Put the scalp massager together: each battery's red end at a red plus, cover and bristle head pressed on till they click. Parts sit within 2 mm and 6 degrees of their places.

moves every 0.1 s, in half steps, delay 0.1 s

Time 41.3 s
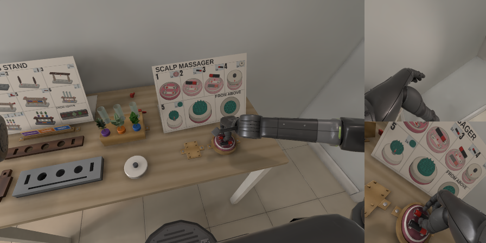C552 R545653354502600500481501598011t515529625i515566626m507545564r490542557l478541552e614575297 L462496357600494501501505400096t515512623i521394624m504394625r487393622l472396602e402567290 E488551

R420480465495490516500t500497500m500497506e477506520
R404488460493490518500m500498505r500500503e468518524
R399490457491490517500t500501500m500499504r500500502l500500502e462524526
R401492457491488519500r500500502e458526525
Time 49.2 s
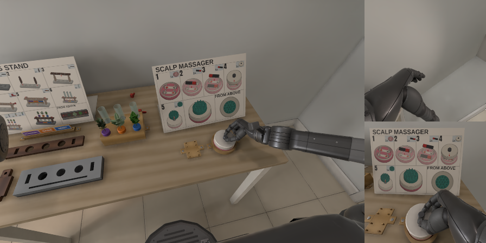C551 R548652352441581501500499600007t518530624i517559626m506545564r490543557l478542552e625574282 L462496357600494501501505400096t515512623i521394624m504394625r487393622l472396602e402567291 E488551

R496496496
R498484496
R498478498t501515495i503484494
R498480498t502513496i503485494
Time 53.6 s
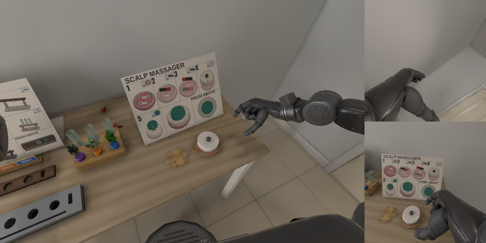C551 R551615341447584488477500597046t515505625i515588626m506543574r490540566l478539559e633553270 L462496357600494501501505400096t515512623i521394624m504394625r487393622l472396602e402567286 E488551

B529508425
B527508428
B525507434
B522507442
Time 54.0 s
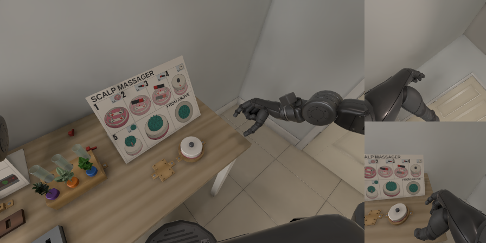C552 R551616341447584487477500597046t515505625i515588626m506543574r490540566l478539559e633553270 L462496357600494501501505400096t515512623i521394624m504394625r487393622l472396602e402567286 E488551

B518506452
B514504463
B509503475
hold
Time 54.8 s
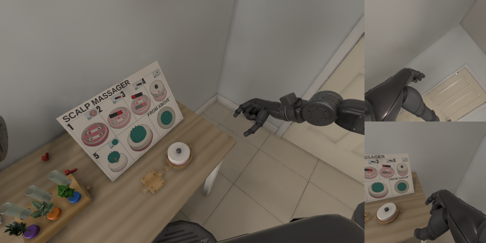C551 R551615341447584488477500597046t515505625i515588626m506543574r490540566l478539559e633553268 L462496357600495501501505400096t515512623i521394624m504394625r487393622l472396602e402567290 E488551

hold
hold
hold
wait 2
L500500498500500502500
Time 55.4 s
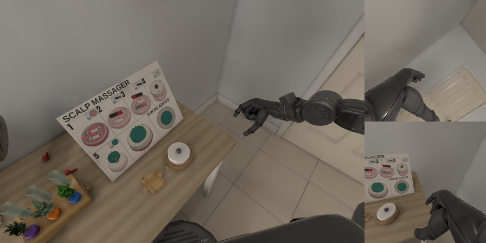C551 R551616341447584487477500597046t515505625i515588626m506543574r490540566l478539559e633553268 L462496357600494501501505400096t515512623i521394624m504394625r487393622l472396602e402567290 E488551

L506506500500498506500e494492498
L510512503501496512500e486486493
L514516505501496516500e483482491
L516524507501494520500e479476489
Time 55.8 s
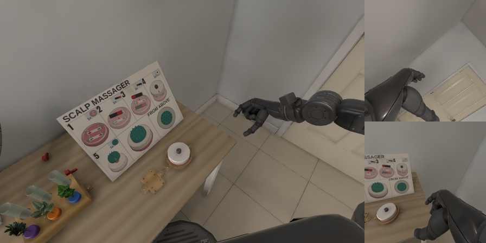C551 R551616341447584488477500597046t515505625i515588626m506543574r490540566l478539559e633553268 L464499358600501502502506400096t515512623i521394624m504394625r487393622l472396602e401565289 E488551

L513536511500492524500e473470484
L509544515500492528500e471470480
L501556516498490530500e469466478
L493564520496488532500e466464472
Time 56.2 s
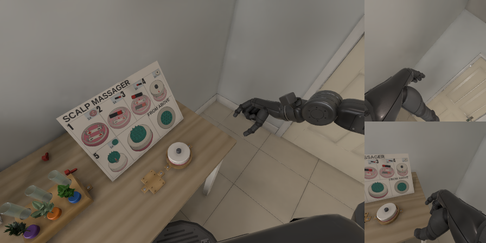C551 R551616341447584488477500597046t515505625i515588626m506543574r490540566l478539559e633553268 L467510362597522509507507401096t515512623i521394624m504394625r487393622l472396602e394558285 E488551

L481574521496486534500e464462468
L465580520494486534500e462462461
L449586519494484532500e464462462
L435592516492484532500e465464458
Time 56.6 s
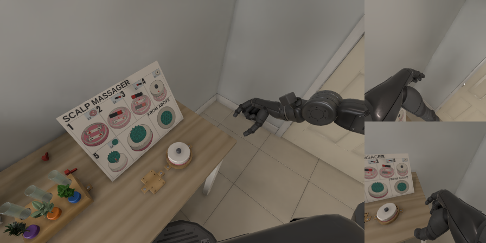C551 R551615341447584487477500597046t515505625i515588626m506543574r490540566l478539559e633553268 L462526367589543516515507401096t515512623i521394624m504394625r487393622l472396602e388552280 E488551

L423594511490484529500e465468456
L412594504490482529500e469466452
L404590498490482525500e469468448
L398588491489482521500e473480452
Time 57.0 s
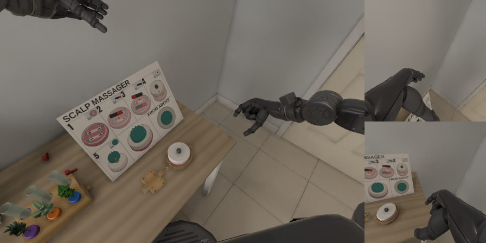C551 R551615341447584488477500597046t515505625i515588626m506543574r490540566l478539559e633553268 L445547370575562524526506404096t515512623i521394624m504394625r487393622l472396602e380545271 E488551

L399582483489484519500e477480454
L405574478489486517500e479484454
L411568476489486513500e483486459
L422558475489486511500e486488465
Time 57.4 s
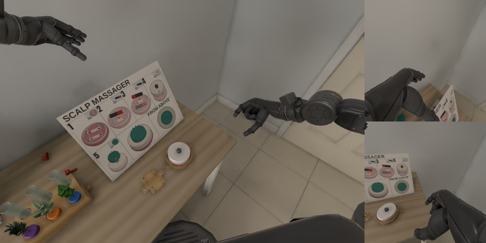C551 R551615341447584488477500597046t515505625i515588626m506543574r490540566l478539559e633553268 L424565368563573527536503407096t515512623i521394624m504394625r487393622l472396602e374541261 E488551

L433552476491488509500e488496469
L447540478493492508500e491496477
L463528482496494504500e493498482
L477514488498496502500e497500492
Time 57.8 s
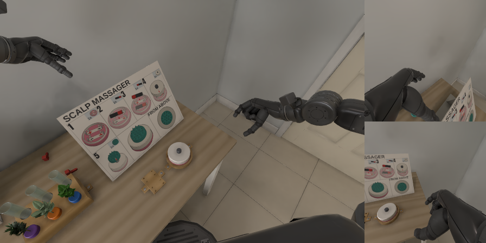C551 R551616341447584488477500597046t515505625i515588626m506543574r490540566l478539559e633553268 L410575365556578527543500410096t515512623i521394624m504394625r487393622l472396602e371540254 E488551

Le498498494
L498500498
hold
hold
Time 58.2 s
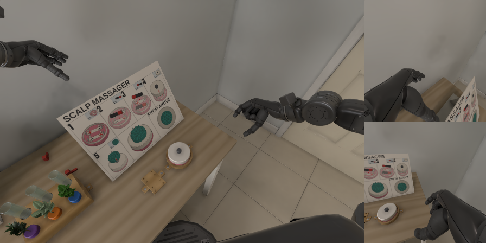C551 R551616341447584488477500597046t515505625i515588626m506543574r490540566l478539559e633553268 L408577364556579527544500410096t515512623i521394624m504394625r487393622l472396602e370539252 E488551

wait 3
L498498498
hold
hold
L500498498
hold
hold
Li499500500m500510500r500504501
Li497500500m500534493r500524499l501512505
Li495500500m501555471r501558481l504543504
Li495500500m502548457r502559455l507562480
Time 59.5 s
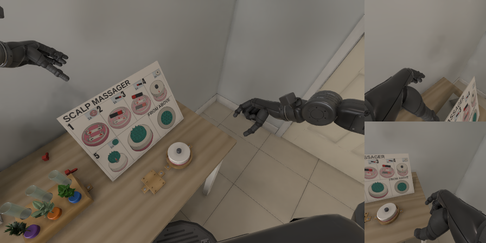C551 R551616341447584488477500597046t515505625i515588626m506543574r490540566l478539559e633553268 L408577364556579527544500410096t515512623i520394624m504408624r487401623l472398604e370539252 E488551

Lm502526462r503537450l506549456
Lm501508480r502511468l503521458
Lm500502493r501501490
Lm500500495r500500498l500499492
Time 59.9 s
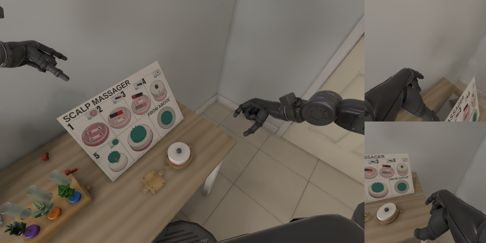C551 R551616341447584488477500597046t515505625i515588626m506543574r490540566l478539559e633553268 L408577364556579527544500410072t515512623i515395624m506456579r490461571l479462565e370539252 E488551

Lm500500496r500499495
L492516499t500495502i500510502l500500497
L478552503498500502500t500490502i500516502
L464580504t500489501i500515501
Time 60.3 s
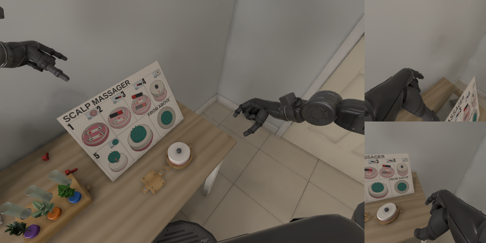C551 R551616341447584488477500597046t515505625i515588626m506543574r490540566l478539559e633553268 L408578364555579527544500410070t515511623i515397624m506456575r490460567l479461560e370540252 E488551

L460590505t500488500i500504500
L460592503500498502500t500496500i500499500
L462590503t500489501i501513500m500500499r500500499l500500499e501530510
L468588506500498502500t500499500i500501500m501500500r499500500l501500500
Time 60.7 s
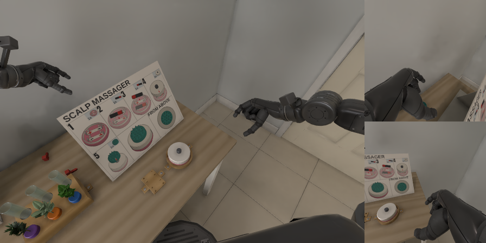C551 R551616341447584488477500597046t515505625i515588626m506543574r490540566l478539559e633553268 L400596365554580526544500410050t515498625i515409626m506457574r490460566l479461559e370548254 E488551

L473584508t500491500i500507500m500500499
L481582511498498502500t500501499i500495499m500500501r500500501l500500501
L487582513
L491580513500500504500i500496500
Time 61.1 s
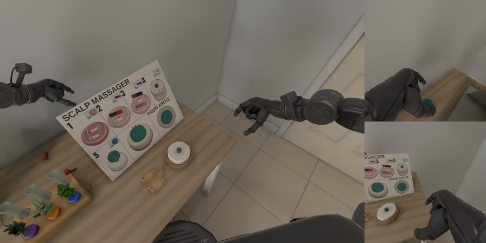C551 R551615341447584488477500597046t515505625i515588626m506543574r490540566l478539559e633552268 L394614367553580526545499411040t515491625i515416626m506457574r490460566l479461559e372555258 E488551

L493580514500500504500t500502500
L497574514
L499566514500498502500m500500499e524536530
L501558512498498504500
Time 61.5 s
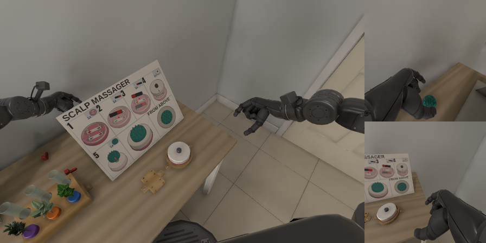C552 R551615341447584488477500597046t515505625i515588626m506543574r490540566l478539559e633552268 L393632370552582526545500411045t515495624i515412626m506457575r490460566l478461560e376565263 E488551

L503556512
L505558512500498502500
L505554512500496502500
L503540510
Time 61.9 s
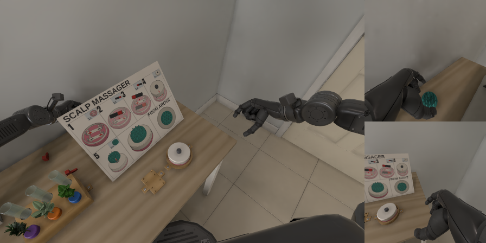C551 R551616341447584487477500597046t515505625i515588626m506543574r490540566l478539559e633553268 L394646373550583525546499411046t515495625i515412626m506457574r490460566l478461560e382574268 E488551

L502520504
hold
hold
L500514498
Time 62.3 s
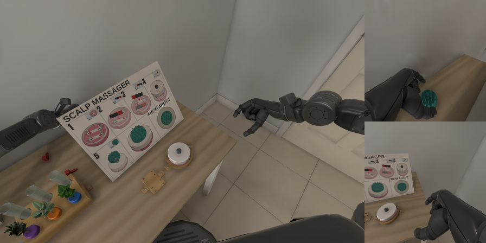C551 R551616341447584487477500597046t515505625i515588626m506543574r490540566l478539559e633553268 L395651375549583526547499412046t515495625i515412626m506457574r490460566l478461560e385579270 E488551

L500530498502500500500
L500538498
L498534498
L500526498
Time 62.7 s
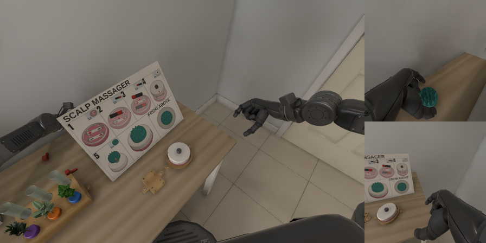C551 R551616341447584488477500597046t515505625i515588626m506543574r490540566l478539559e633553268 L395657375549583526547500412046t515495625i515412626m506457574r490460566l478461560e388584270 E488551

L500520498t500498500i500502500
L498510500t500496500i500504500
L498506498
Lt500496500i500504500
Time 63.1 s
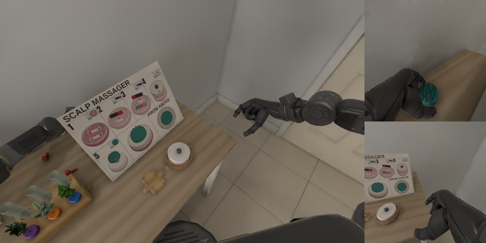C551 R551616341447584488477500597046t515505625i515588626m506543574r490540566l478539559e633553268 L395662375549583526547500412043t515493625i515414626m506457574r490460566l478461560e391588271 E488551

Lt500496500i500504500
Li500504500
Lt500497500i500504500
Lt500497500i500505500
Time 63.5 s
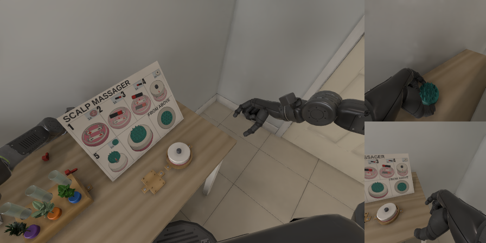C551 R551616341447584488477500597046t515505625i515588626m506543574r490540566l478539559e633553268 L395662375549583526547500412036t515489625i515419626m506457574r490460566l478461560e391589271 E488551

Lt500496500i500505500
L498494498t501482498i502518497m500500498r500500497l501499498
L498474498t502469494i503529493m500500497
L496450496t503465492i504532491m500500497r500500497l501500497
L493434489t503463491i504534490m500500497r500500497l501500497e457434485
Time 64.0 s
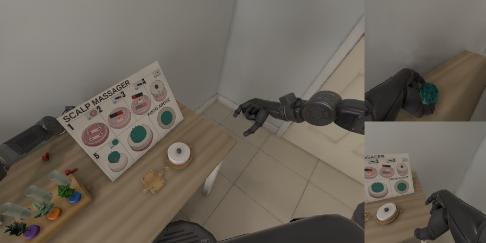C551 R551616341447584487477500597046t515505625i515588626m506543574r490540566l478539559e633553268 L395659375549583526547500412032t515487624i516422625m506456572r490460564l479460558e389587270 E488551

L493430484t503464490m500500497r500500497e457426483
L493422478i502535489m500500497r500500497l500500498e457424477
L494414474m500500497r500500497l500500498e460424471
L496408474e464426468
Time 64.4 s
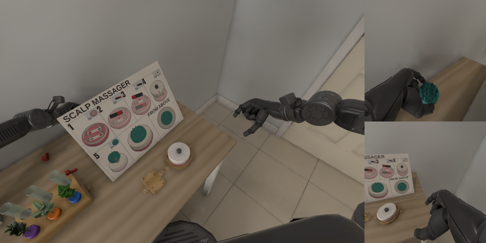C551 R551616341447584487477500597046t515505625i515588626m506543574r490540566l478539559e633553268 L393641371549583527547501412032t514486624i517422626m506456567r490460560l479460554e378568266 E488551

L500404476500502500500t505465491m500500497r500499497l500499498
L505400478500506500500
L511392481498508500500
L517390481498508500500m500499498r499499499l500499498
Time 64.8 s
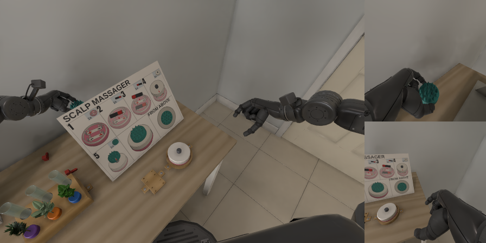C551 R551615341447584487477500597046t515505625i515588626m506543574r490540566l478539559e633553268 L393620366550583525544501410032t515486624i517422626m506456565r490459557l479460552e372555258 E488551

L521390483500508500500e488452471
Re500498502 L531396482500510500500e492456475
L545400483500514498500r500498499e495462480
L557410480500516498500
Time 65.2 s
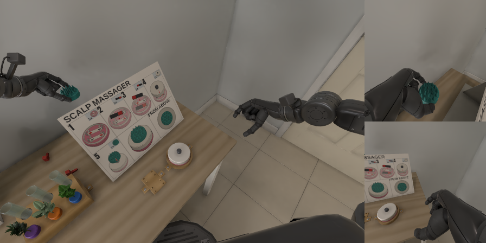C551 R551616341447584487477500597046t515505625i515588626m506543574r490540566l478539559e633553268 L398601363551583522539501408032t515486624i517422626m506455563r490459557l478459551e370548254 E488551

L567412480500518500500
L576424479500518500500
L584440480498520500500
L594462478498522500500
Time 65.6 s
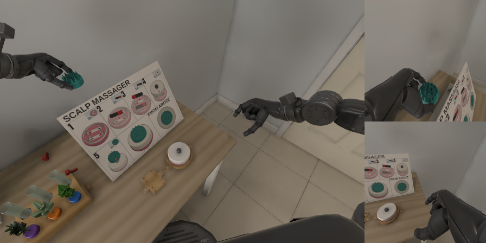C551 R551615341447584488477500597046t515505625i515588626m506543574r490540566l478539559e633553268 L413583357553583516527501404032t515486624i517422626m506455563r490457556l478459551e369541251 E488551

L602484477500522498500t505464490e507482513
L600514477500520498500
L596534478500520500500
L594550480500518500500
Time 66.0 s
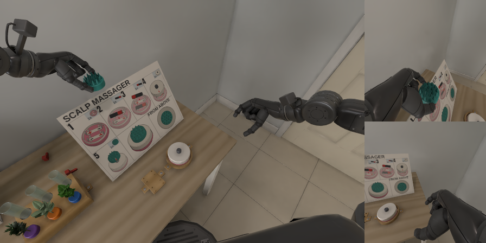C551 R551615341447584488477500597046t515505625i515588626m506543574r490540566l478539559e633553268 L434582351555583507512500401032t517486624i517422626m506455563r490457556l478459551e371538254 E488551

L590554480500518498500
L590556480500516498500e517512541
L588554480500516500500e521510546
L592556478500516500500e525516550
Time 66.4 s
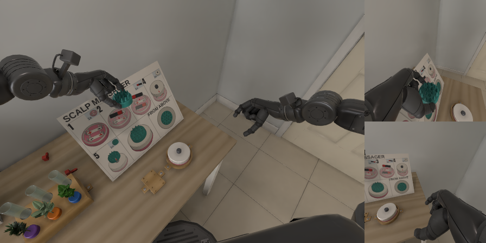C551 R551616341447584488477500597046t515505625i515588626m506543574r490540566l478539559e633553268 L453594346556583500500500400032t517486624i517422626m506455563r490457556l478459551e374541261 E488551

L590558480500516500500e529522552
L586564480500516500500
L579564481500514500500
L569566485500512498500
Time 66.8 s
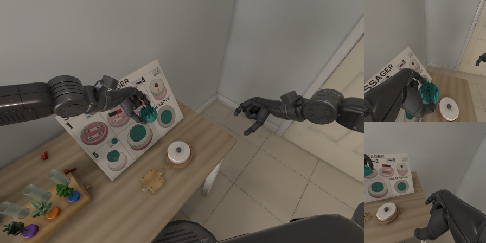C552 R551614341447584488477500597046t515505625i515588626m506543574r490540566l478539559e633552268 L472606340555583493487500401032t517486624i517422626m506455563r490457556l478459551e381544272 E488551

L557570488500510498500
L549574489500508500500
L545576491502506500500t502465491
L541578493502506500500e533566520
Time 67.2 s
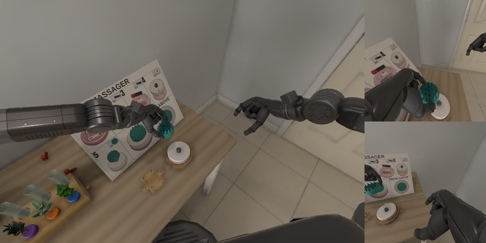C552 R551614341447584488477500597046t515505625i515588626m506543574r490540566l478539559e633552267 L486624337554583489480500402032t517486624i517422626m506455563r490457556l478459551e389561281 E488551

L537580492500504500500e535564516
L537580492500504500500e535566512
L535578492500504500500e534566508
L520544495
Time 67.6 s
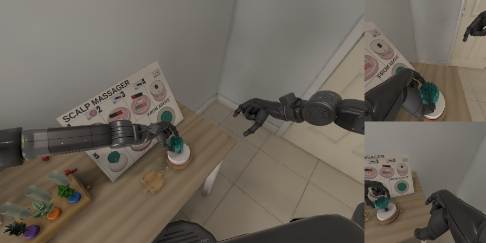C551 R551616341447584487477500597046t515505625i515588626m506543574r490540566l478539559e633553268 L493641335554583486476499403032t517486624i517422626m506455563r490457556l478459551e395572283 E488551

L504512498
L498498500
hold
hold
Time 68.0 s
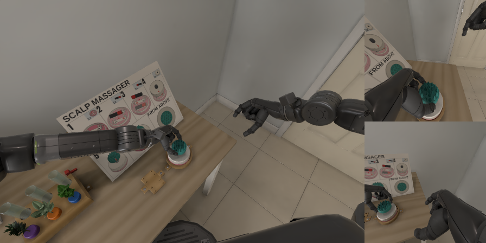C551 R551616341447584488477500597046t515505625i515588626m506543574r490540566l478539559e633553268 L495645335554583486476500403032t517486624i517422626m506455563r490457556l478459551e397577284 E488551

hold
L496508498500500496500
L494518498500500494500
L494520498
L498516498502500498500
